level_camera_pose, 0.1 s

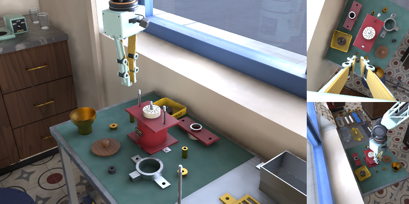R -97 486 1036, 0 100 1, -59 1 -81, 18. Base. Camera 677, -1 49 87, 100 2 0
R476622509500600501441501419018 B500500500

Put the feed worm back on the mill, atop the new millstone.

R485615497500600500441500419000
